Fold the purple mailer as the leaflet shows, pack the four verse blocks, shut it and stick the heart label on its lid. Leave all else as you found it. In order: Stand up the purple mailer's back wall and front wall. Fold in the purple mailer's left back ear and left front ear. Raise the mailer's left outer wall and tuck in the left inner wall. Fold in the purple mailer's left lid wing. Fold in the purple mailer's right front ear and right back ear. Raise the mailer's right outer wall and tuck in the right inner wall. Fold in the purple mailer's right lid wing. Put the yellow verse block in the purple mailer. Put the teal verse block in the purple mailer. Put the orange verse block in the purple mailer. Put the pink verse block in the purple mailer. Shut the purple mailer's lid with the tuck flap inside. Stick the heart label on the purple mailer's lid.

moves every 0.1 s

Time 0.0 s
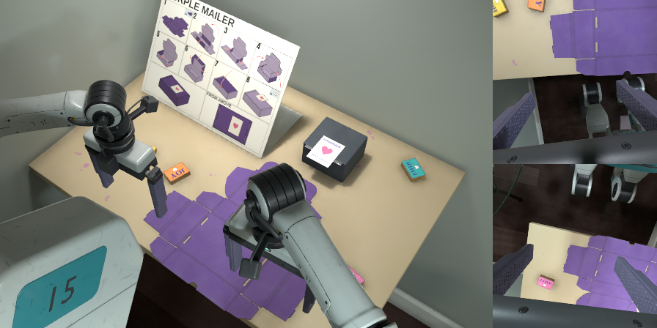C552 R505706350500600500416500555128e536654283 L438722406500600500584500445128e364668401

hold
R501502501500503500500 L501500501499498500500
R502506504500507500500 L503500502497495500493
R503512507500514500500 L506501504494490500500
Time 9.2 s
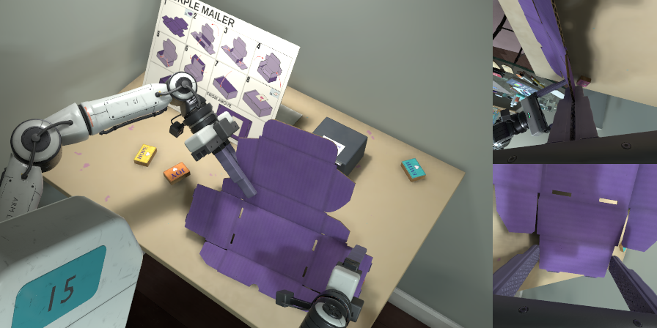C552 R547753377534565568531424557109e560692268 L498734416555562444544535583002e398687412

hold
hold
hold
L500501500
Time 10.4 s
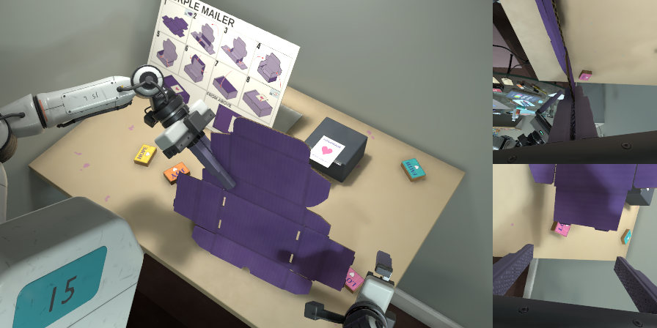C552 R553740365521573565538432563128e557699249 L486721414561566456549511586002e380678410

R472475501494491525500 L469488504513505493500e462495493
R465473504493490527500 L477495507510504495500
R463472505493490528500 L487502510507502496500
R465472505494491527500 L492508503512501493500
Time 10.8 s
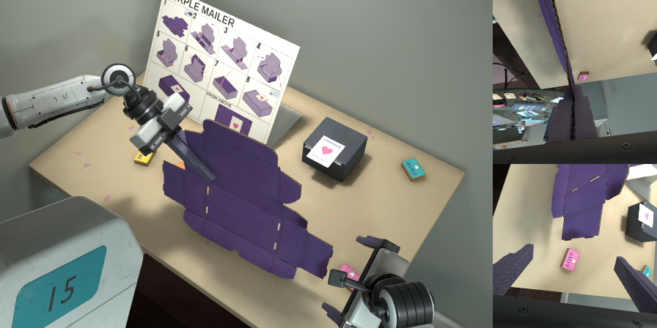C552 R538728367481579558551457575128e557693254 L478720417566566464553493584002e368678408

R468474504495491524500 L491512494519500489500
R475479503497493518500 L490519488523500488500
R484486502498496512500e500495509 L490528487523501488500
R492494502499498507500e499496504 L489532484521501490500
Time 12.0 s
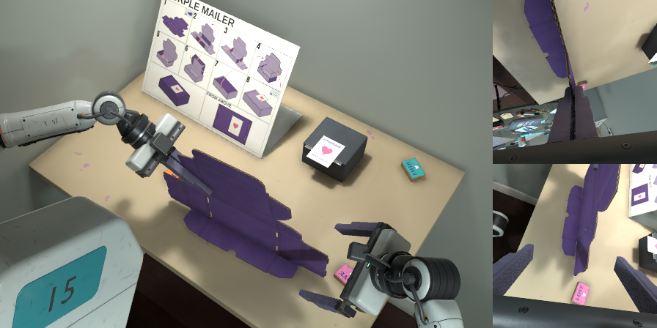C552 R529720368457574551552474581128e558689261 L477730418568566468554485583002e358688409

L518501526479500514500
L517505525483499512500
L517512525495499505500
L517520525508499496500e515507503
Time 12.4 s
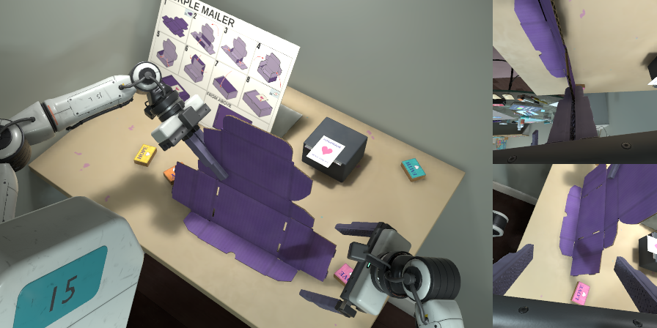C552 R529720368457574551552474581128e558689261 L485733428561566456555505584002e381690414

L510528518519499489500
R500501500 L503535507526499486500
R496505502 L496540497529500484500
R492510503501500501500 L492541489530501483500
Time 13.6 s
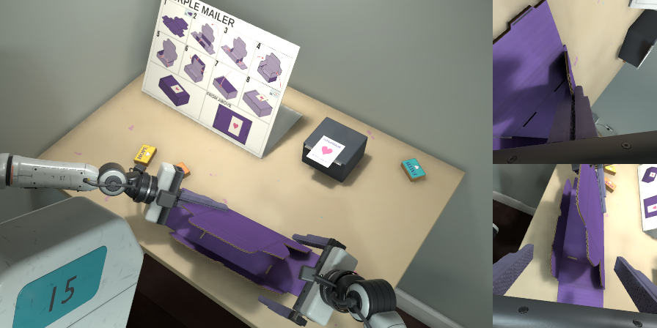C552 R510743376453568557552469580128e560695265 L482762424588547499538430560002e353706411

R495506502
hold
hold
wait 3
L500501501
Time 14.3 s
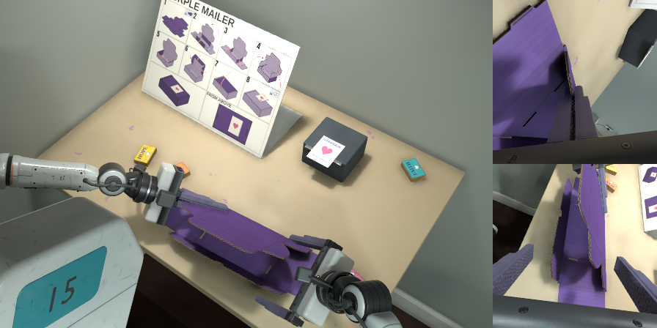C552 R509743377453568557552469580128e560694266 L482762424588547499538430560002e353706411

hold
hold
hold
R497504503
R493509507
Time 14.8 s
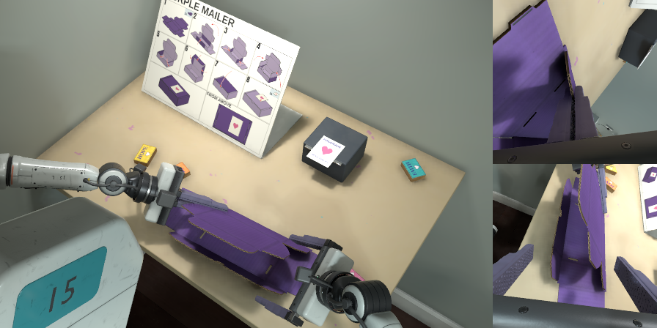C552 R509744377453567557552469580128e560694266 L482762424588547499539430560002e353706411

R489515513
R486520517
R484524520
R485523521500500501500
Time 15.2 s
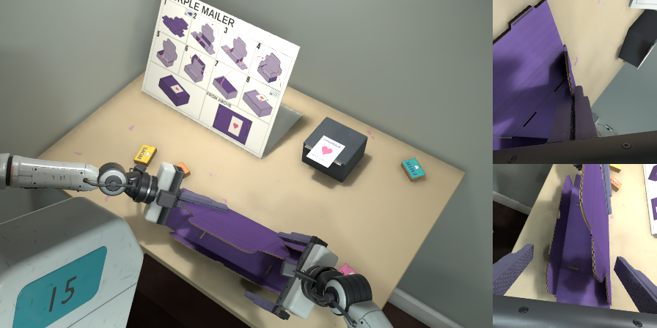C552 R503752384453568556551469580128e560693277 L482762424588547499539430560002e353706411

R495515520497500502500
R506507518494500504500
R510503516491500506500e498505522 L500499502496499504500e506491502
R510504515490500507500e497505523 L501498503490500508500
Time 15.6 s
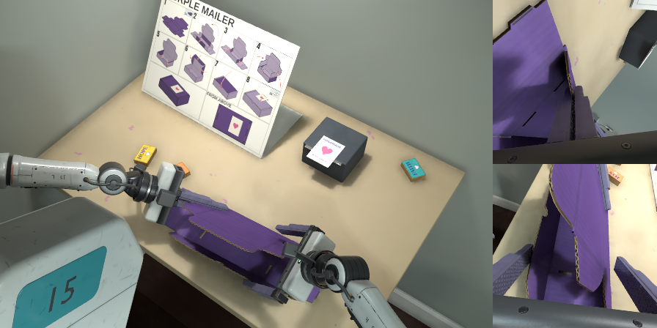C552 R504757392448570550553480583128e560695288 L482762425587549498539432562002e353705411

R508506514490500507500 L502498503486501510500e516489505
R507510510491500506500 L502499502483501511500
R505511507493501504500 L503498503482500512500
R503513504494501503500 L503498503482500513500
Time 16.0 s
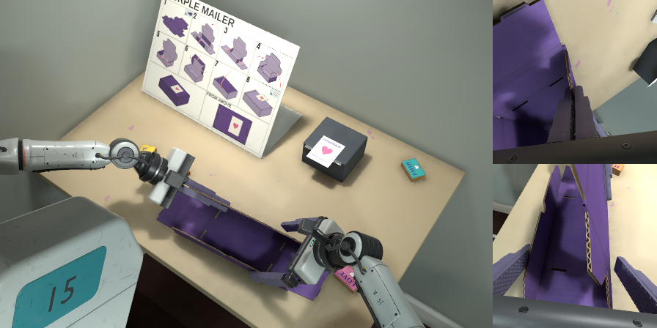C552 R506761397442571540554497584128e558699297 L483760426578560484548457576002e361701414

R501511502 L503499504482501513500
R501509501499500501491 L503500504482501513500
R500507500500500500500 L503501504482500513500
R500506500 L503501503484500512500
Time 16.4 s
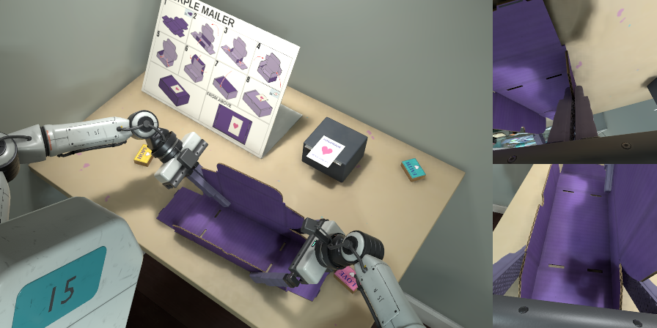C552 R507764398441570539554499584121e558701299 L484759428566566465554490584002e375700416

L502501502492500507500
L501502501498500503500
L500502500
hold
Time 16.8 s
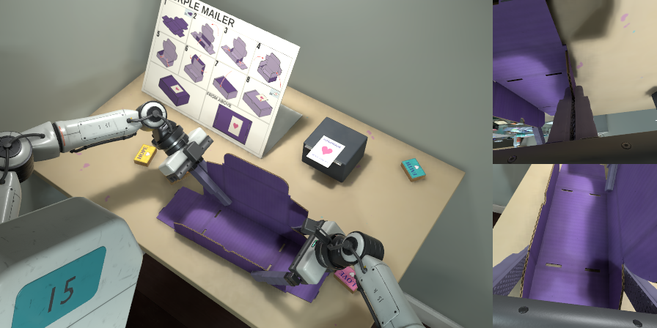C552 R507764398441570539555499584121e558701299 L485759429563566460554500584002e380701417

hold
hold
L500502500500500501527
hold
hold
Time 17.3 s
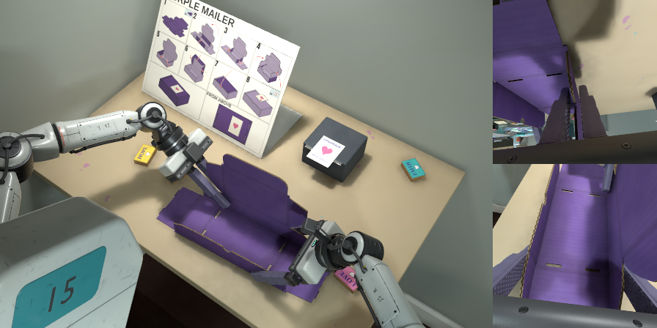C552 R507764398441570539554499584120e558701299 L485760429563566460554500584025e379701417

R499503498
hold
hold
L497496502500500500534
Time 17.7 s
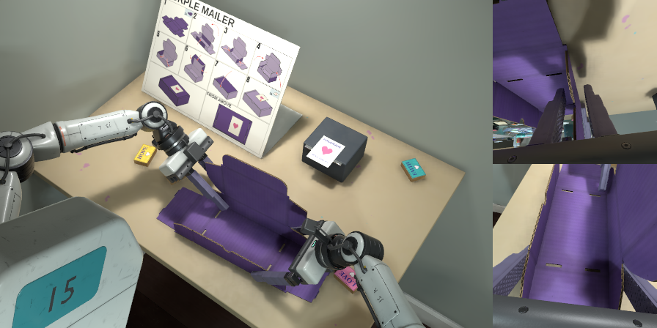C552 R507764398441570539554499584120e558701299 L485760429563567460554500584040e380701417

L491490506
L485484508500500500540
L481480507500500500532
L479481502500500500540e482489496
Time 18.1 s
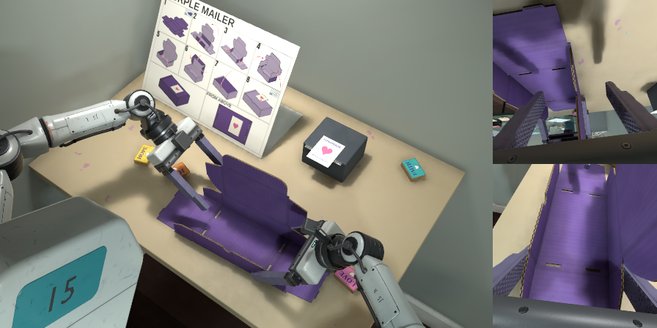C552 R507764398441570539554499584120e558701299 L478752432563567460554500584106e375699416

L481487495499500499533
L484494488
L485498484
L487500483
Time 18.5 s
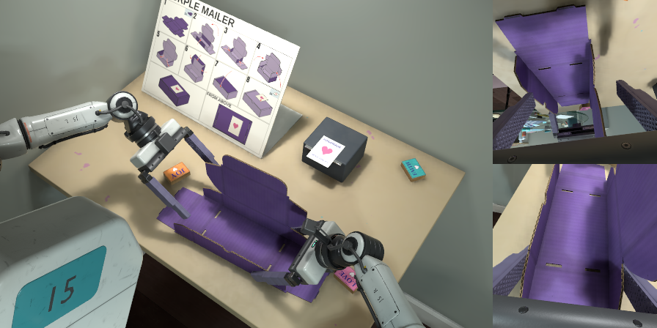C552 R507764398441570539554499584120e558701299 L470750426564566460554500584128e365696414

L489503484499500499500
L490511490499501498500
L491523498499501499500
L491528504
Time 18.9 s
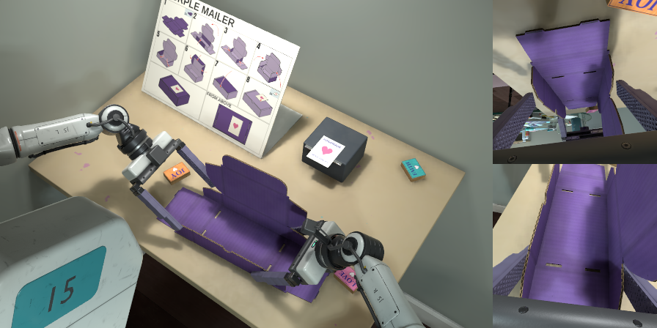C552 R507764397441570539554499584120e558701299 L466756423564564458554500584128e359700413

L489526508e497508500
L491517507500500500468
L497507503
L501502499500500500460
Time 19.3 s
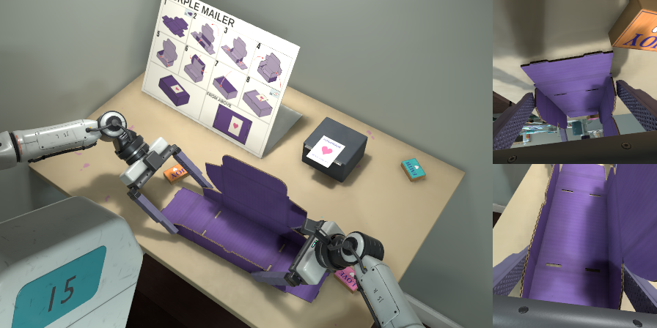C552 R507764397441570539554499584120e558701299 L463762425565564458554500584127e359702413

L502500498500500500460
L503500499500500500460
L503500499500500500490
L504500498500500500490
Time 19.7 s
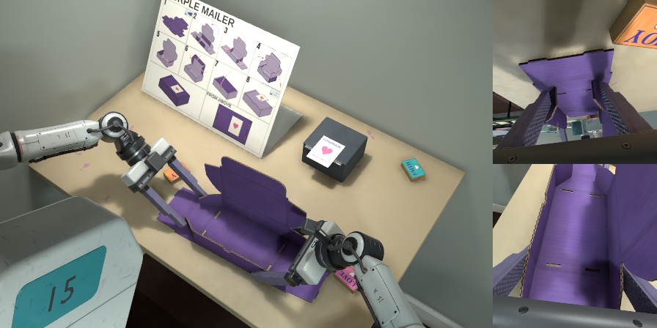C552 R507764397441570539554499584120e558701299 L464762425565564458554500584078e359702413

L505500496500500500490
L508500494500500500464
L512500492
L516500490
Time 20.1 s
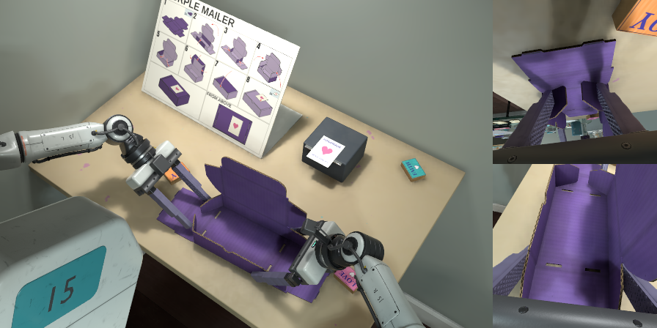C552 R507764397441571539554499584120e558701299 L468762422565564459554500584068e360702414

L519500488
L520500488
L518500488
L515500490500500500512
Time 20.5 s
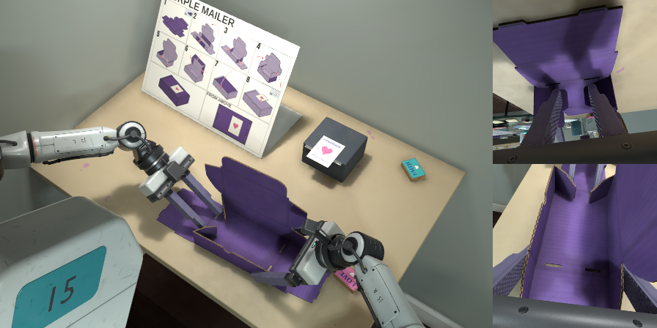C552 R507765397441571539554499584120e558701299 L476762417564564458554500584042e365701415

L510500493
L506500497500500500526
hold
hold
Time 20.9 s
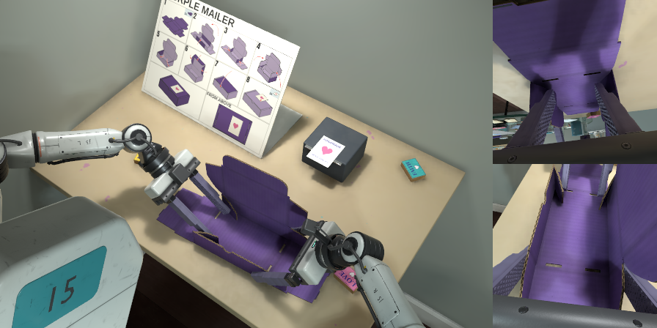C552 R507765397441571539554499584120e558701299 L478762416564565458554500584068e367701415

L500501500
hold
hold
L497501502500500500490
L493501504500500500490
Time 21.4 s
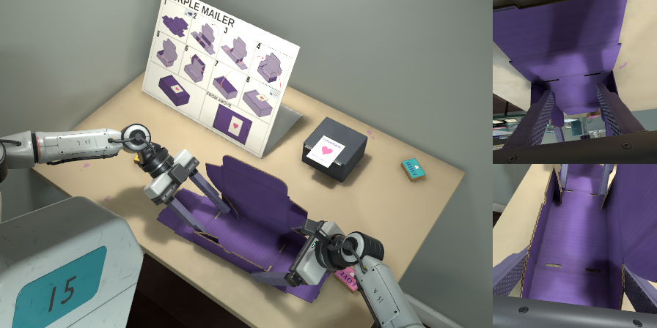C552 R507765397441571539554499584120e558701299 L477762416564564458554500584068e367701415

L489500507500500500462e493498498
L484500511500500500460e490498497
L473498518501501500460e485501496
L464496523503503500465e480502494
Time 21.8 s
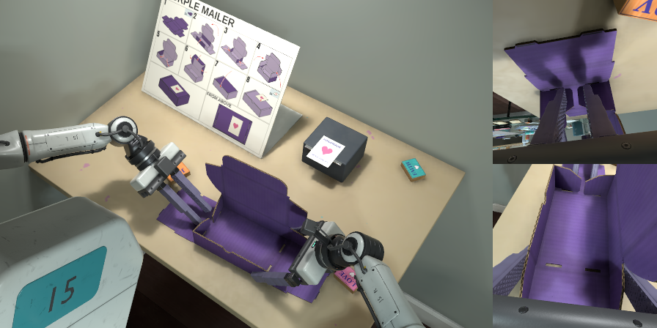C552 R507765397441571539554499584120e558701299 L467762422564565459555499583017e362701414

L466494522508508499500e485499495
L473492517514514498497
L481489512520520498500
L485488509524525497493
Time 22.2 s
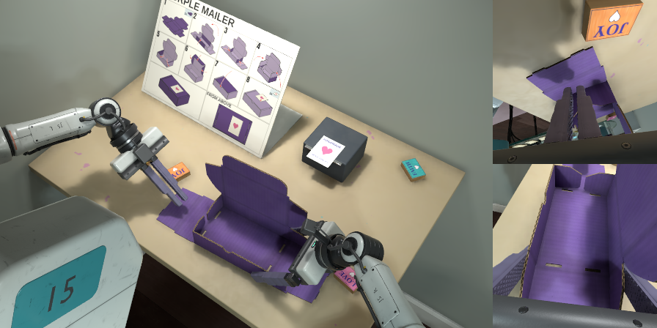C552 R507765397441571539554499584120e558701299 L456758429557572461573478565000e357700412

L488489508526527497500
L488491508526526497500
L488494508525527497500
L487499509524528498500e499493498
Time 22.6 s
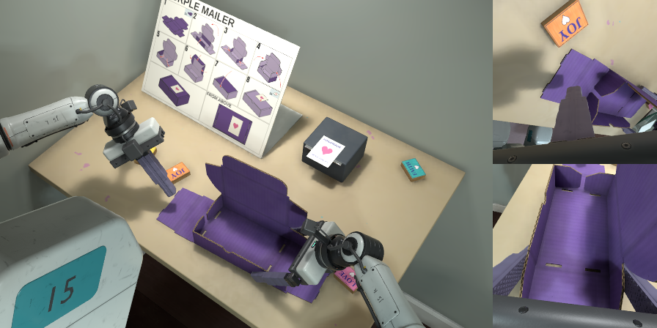C552 R507765397441571539554499584120e558701299 L451754433546584470589457517000e357697411

L486503509523528498500e498494498
L486505509522528498500e496498498
L486506509522527498500e493500497
L488506509520526499500
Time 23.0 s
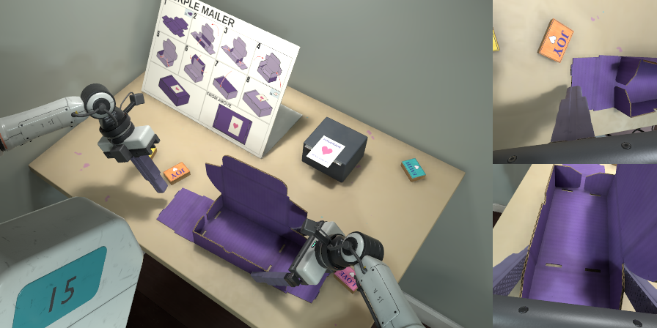C552 R507765397441571539554499584120e558701299 L445756437539591482584458465000e355696410

R499500499501500503500 L491505507515520499500
R499499499503500506500 L495504504510512499500
R500498499504500507500 L499508501505506500500
R500498499504500506500 L502514499
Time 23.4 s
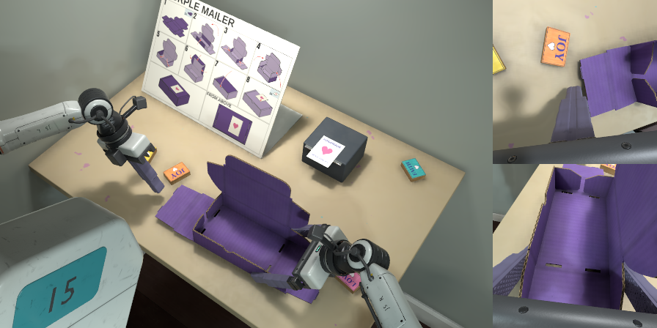C552 R507764397435564542554499584120e559705296 L443759438537592488576463446000e352697409

R500498500502500504500 L504517497
R500499500 L505514496
L508509494
L511504493500500499500
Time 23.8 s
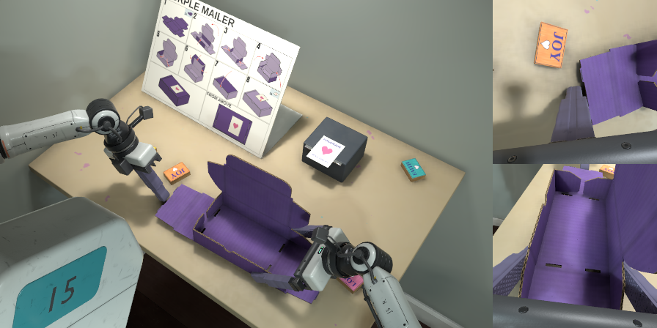C552 R507764397434562543554500584120e560707295 L446765436537592488576463446000e354698410

L509504494499500497500
L507505496497500496500
R498500501498500498500 L508494495
R497502501497500495500 L510481493499501498500
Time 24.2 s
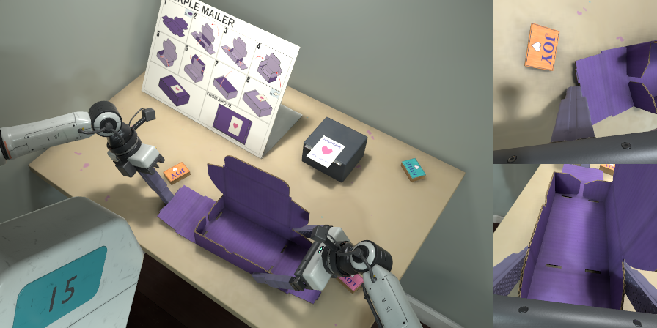C552 R507764397436565541554500584121e560706295 L449764435540591486575459448000e354699411

R497502502496500494500 L513473491e506487500
R497503502496500494500 L516472489
L519473487
L520476486
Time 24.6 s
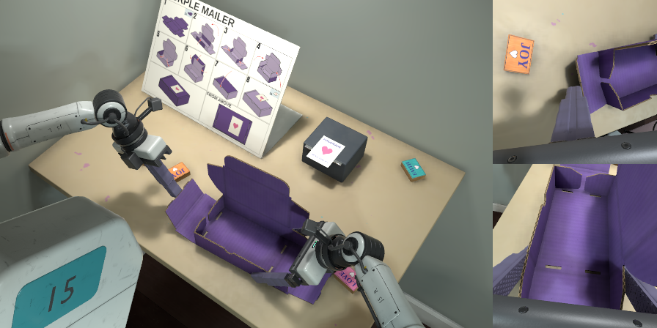C552 R507765397440571538554500584121e558701298 L455752430540590486574458447000e358694411

L523479484
L524483484
L523488485
L520493487499500500520
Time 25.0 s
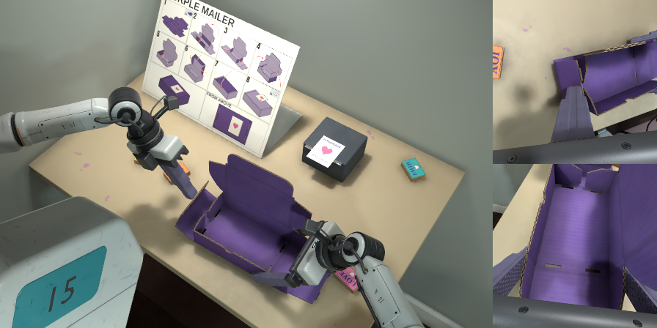C552 R507764397440570539554500584121e558702298 L465745424540590485574459447000e365690412

L513498492e509494500
L504503498500500499538
L502505499
L505506497500500500513
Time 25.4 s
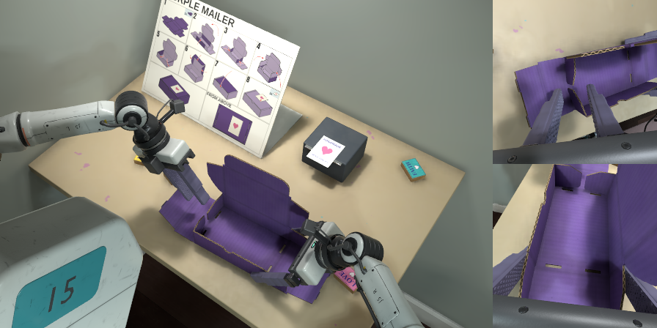C552 R507765397441570539554499584120e558702299 L468746422541590485574458447040e368688412

R500501500499500500500 L510508494
L512510493
L511513493
L510514494
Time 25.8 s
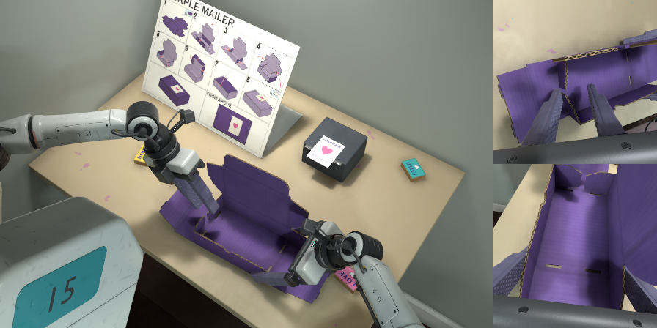C552 R507765397441571538554500584120e558701299 L473751419540590485574458447040e372689413

L507514496
L504514497501499502497
L501513499505499507500
L499510501508499511500
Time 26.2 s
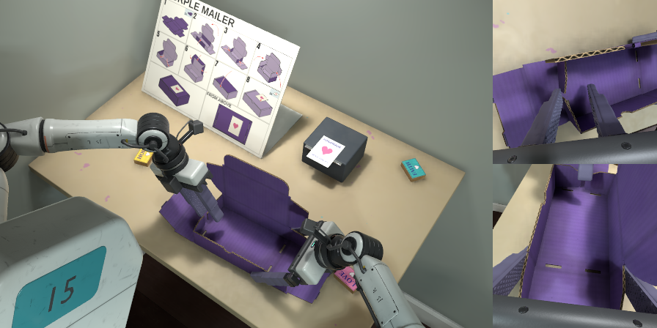C552 R507765397441571538554500584120e558701299 L474757418534593490577466446040e376689414

L499507501509498514500e529480495
L500506500509498515500
L501508500510498515496
L501511500509498513500
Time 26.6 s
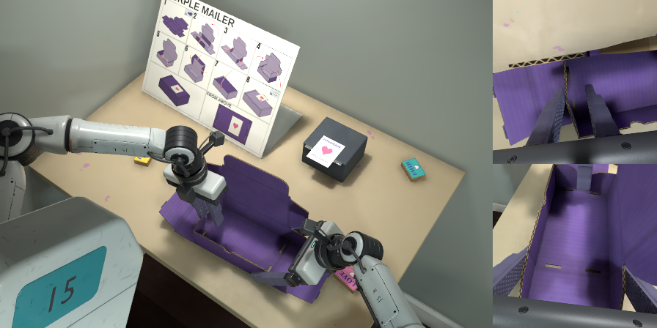C552 R507765397441571538554500584120e558701299 L474761418513599504583492445033e390682411

L501513500507499511500
L500513500505499508495
L499508500503499504500
L498501501501500501490
